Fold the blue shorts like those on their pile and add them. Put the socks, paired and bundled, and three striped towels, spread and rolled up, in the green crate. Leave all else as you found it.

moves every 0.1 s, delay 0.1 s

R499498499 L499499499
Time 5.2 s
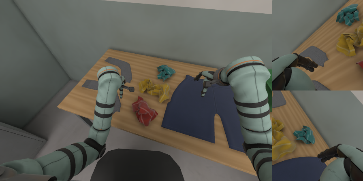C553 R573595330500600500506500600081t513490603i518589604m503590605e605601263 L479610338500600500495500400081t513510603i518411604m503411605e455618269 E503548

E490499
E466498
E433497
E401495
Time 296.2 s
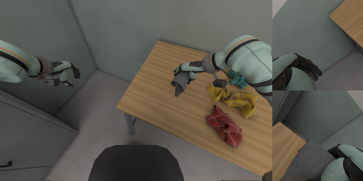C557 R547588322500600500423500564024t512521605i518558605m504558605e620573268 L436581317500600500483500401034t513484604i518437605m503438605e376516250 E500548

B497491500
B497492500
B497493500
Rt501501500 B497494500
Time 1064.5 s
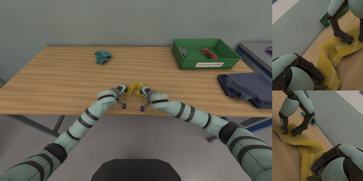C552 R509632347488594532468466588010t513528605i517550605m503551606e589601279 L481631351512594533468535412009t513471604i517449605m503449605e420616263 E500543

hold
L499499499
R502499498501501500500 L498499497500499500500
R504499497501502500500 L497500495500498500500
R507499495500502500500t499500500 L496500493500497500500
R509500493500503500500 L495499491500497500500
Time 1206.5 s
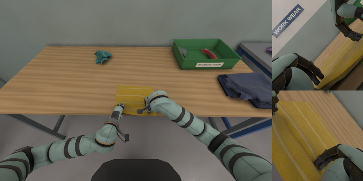C552 R515632323501599488486512598039t513514605i518565605m504565605e580610272 L479629319507584554488555417016t513477604i518447605m503449605e400610258 E500543

Ri501501500 L500500497t500496500i500505500m500505500
Lt500496500i500505500m500505500
L500499498t499496500i500505500m500505500
Lt499495500i500506500m500506500
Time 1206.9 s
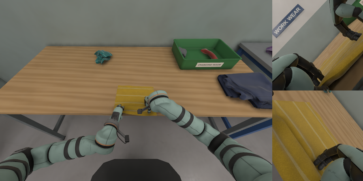C552 R515632323501599488486512598040t513514605i518566605m504565605e580610272 L479630318508584554488555417007t513473604i518452606m503455606e400610258 E500543

Lt500494500i500507499m500506499
Ri499500500 Lt500498500i500508498m501506499
Lt500493498i499506498m501505498
Lt501486496i498509497m501507497
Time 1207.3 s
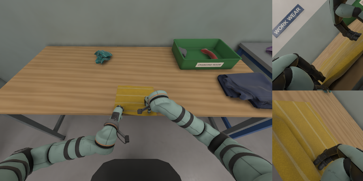C552 R515632323501599488486512598040t513514605i518566605m504565605e580610272 L479630318508584554488555417005t512474606i519456606m503457607e400610257 E500543

Lt502480493i498512495m501508495
Lt502479493i498513495m501509495
Ri500499500
hold
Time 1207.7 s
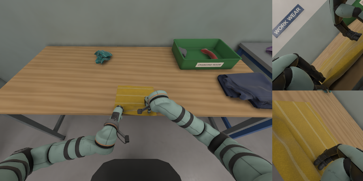C552 R515632323501599488486512598040t513514605i518566605m504565605e580610272 L479630318507584554488555417002t512472605i518457606m504458607e400610257 E500543

hold
hold
hold
R500494500t500495500i500504500m500504500
R499489501501500500500i500505500
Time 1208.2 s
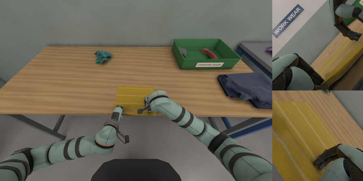C552 R515632324501599488486512598040t513513605i518565605m504565605e580610272 L479630318507584554488555417002t512473605i514458605m504458607e400610257 E500543

R498485501503500500500t500496500i500504500
R498482500504500500500
R498482499506500501500
R499485497509500501500
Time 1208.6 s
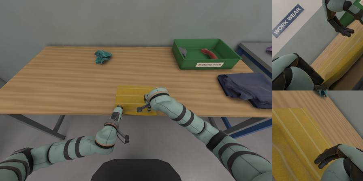C552 R514625324501600493486507599048t513509605i518570605m504569605e579610274 L479630318507584554488555417002t512473605i514458605m504458607e400610257 E500543

R500491492513500501500
R501495487516500502500
R501496483516500503500
R501497481516500503500
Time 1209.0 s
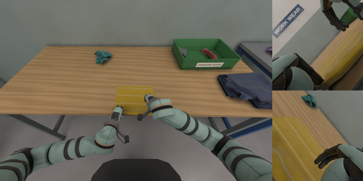C552 R514622321499599514486486598048t513509605i518570605m504569605e582611270 L479630318508584554488555417002t512473605i514458605m504458607e400610257 E500543

R500499483517500502500
R500501486516500502500
R501507489515500502500e516497491
R501514491513500502500e515496492
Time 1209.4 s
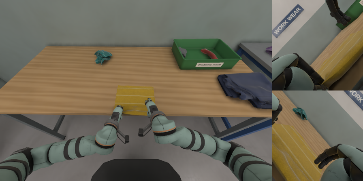C552 R514622315495593538488462592048t513509605i518570605m504569605e589612263 L479630318507584554488555417002t512473605i514458605m504458607e399610258 E500543

R500517494511500502500e511497493
R500517496509500501500
R501514497506500501500
R501509497504499501500
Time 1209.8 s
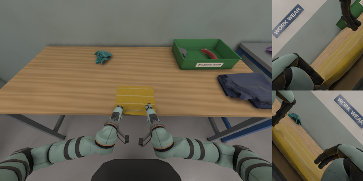C552 R514630314493585552489448585048t513509605i518570605m504569605e593611260 L479630318507584554488555417002t512473605i514458605m504458607e399610258 E500543

R500504498
hold
hold
hold
R500500503
